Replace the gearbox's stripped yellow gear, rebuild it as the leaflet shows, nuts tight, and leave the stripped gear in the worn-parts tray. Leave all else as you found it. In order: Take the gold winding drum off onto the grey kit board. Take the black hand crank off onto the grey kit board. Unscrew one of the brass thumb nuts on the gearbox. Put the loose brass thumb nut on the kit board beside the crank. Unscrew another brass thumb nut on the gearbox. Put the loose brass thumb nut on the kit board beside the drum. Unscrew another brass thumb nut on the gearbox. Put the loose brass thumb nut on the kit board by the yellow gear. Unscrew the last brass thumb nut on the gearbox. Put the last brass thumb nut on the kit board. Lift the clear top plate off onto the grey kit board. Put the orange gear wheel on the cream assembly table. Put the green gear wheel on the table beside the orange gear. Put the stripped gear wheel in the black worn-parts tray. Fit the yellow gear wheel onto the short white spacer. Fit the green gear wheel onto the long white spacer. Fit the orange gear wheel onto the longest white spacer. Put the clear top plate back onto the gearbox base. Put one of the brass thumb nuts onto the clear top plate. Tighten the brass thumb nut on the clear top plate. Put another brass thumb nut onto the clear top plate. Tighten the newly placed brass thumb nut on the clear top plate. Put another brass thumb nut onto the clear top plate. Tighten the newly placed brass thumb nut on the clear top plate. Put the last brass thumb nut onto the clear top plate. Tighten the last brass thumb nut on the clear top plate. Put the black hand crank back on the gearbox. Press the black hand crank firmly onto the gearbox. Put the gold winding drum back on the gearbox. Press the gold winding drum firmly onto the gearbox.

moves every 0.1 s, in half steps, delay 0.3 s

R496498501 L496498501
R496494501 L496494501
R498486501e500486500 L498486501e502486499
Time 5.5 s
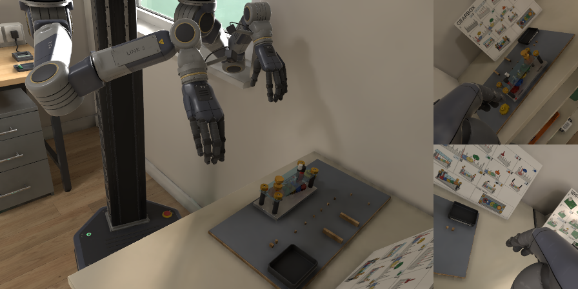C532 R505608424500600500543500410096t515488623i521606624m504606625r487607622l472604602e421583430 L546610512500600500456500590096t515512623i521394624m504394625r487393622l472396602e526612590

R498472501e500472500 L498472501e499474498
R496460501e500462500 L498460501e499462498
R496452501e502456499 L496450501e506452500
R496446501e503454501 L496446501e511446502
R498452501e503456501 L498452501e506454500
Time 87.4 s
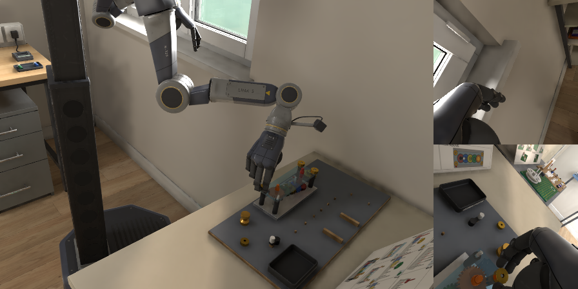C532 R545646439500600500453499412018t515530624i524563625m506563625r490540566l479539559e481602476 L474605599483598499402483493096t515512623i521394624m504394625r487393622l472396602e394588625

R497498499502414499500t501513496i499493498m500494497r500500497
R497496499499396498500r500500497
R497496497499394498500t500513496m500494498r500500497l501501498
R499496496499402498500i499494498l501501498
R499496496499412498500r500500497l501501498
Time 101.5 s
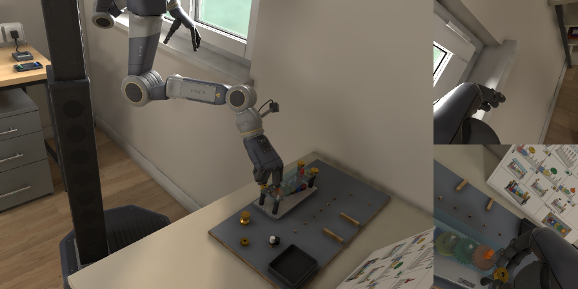C532 R544646439499600500567501426015t517533624i524563625m506562624r490541558l478541553e456605490 L474605599483598498402483493096t515512623i521394624m504394625r487393622l472396602e394588625

R499496496498592501500i500501500
R498496501500604500500i500499500m500499500
R498498501500608500500e589486442
R500500500498606501500t499498501m500499501r500500507l501499506
R497500499499572503500t499500500i500501500m500501500r500500506
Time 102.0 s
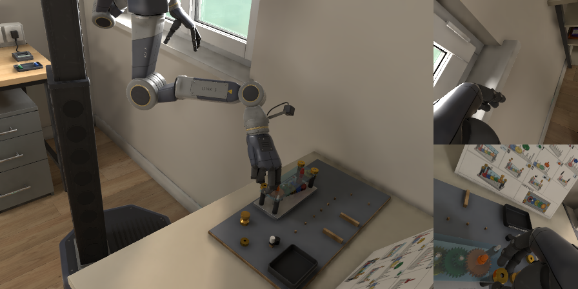C532 R545646439500600500514500401021t516530624i523566625m506565624r491540560l478540554e466605480 L474605599483598498402483493096t515512623i521394624m504394625r487393622l472396602e394588625

R498500501501528502500t499505499i500499500m500499500r499501504l500500503
R497500499502504499500t500511497i500496499m500496498r499501498l500501498
R496498501502496499500t501513496i499494498m500494498r500500497l501500497
R496498499500462500500r500500497l501501497
R497498499500418500500r500500497
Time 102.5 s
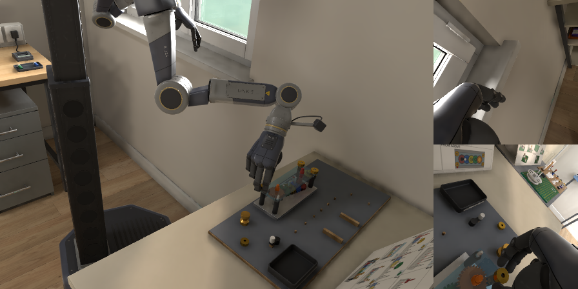C532 R545646439500600499453499412019t515531624i523564625m506564625r490540565l479539559e480602474 L475605599483598499402483493096t515512623i521394624m504394625r487393622l472396602e394588625

R497496499500396500500t500511497i500496499r500500497l500500498
R497494497500392500500r500500497l500500498
R499494496499400498500t499511497l500500498
R501496496499410498500i499495499r500501497l500501498
R501498496499426498500t499507498i499497499m500497499r500500499l500500499
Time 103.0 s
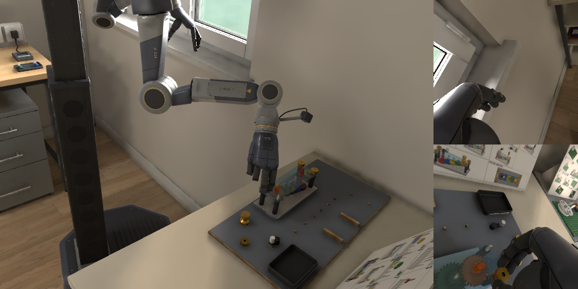C532 R545646439499600501513501401015t517533623i523563624m506562624r490540560l479540555e462605483 L474605599483598499402483493096t515512623i521394624m504394625r487393622l472396602e394588625

R499498498499460496500t500502500i500499500m500499500r500500501l500500501
R500500500499500498500t500499500i500502500m500501500
R500500500500542500500m500502500
R501498497500570500500
R499496496499588498500
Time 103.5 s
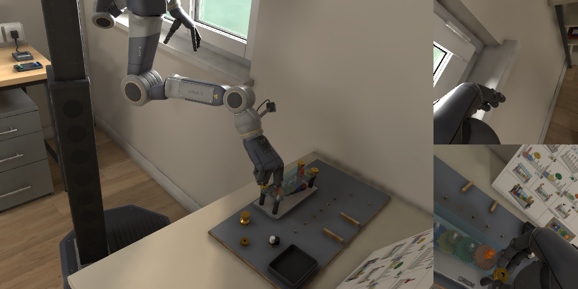C532 R544646439500600500568500426016t517532624i523563625m506562624r490540559l478540553e456605489 L474605599483598499402483493096t515512623i521394624m504394625r487393622l472396602e394588625

R497496499500602500500i500499500
R500498500500608500500e590488437
R500502500500610500500t501502499
R497502499501582502500i500499500
R498500501501536502500
